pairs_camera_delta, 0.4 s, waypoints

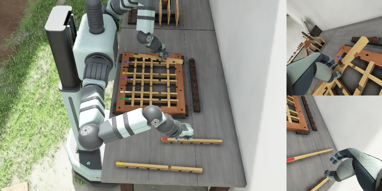R 158 175 1182, 0 65 76, 92 -31 26, 28, tips 13 19 104, 20 60 106, 6 60 106, -9 34 56. L 99 -201 1564, 8 66 75, -31 73 -61, 7, tips 12 -30 104, 20 -49 105, 4 -49 105, -8 -36 47. Base. Camera 1160, 1 -65 -76

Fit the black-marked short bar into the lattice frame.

R: position x=+0 y=+0 z=+0 thumb thumb_x=+0 thumb_y=+0 thumb_z=+0 index index_x=+0 index_y=+0 index_z=+0 middle middle_x=+0 middle_y=+0 middle_z=+0 ring ring_x=+0 ring_y=+0 ring_z=+0 | L: position x=-28 y=+2 z=+6 rotation rx=-0.2 ry=-7.8 rz=-12.0 grip=-7 thumb thumb_x=+1 thumb_y=-12 thumb_z=-5 index index_x=-1 index_y=+5 index_z=-2 middle middle_x=+0 middle_y=+6 middle_z=-3 ring ring_x=+0 ring_y=+0 ring_z=+0
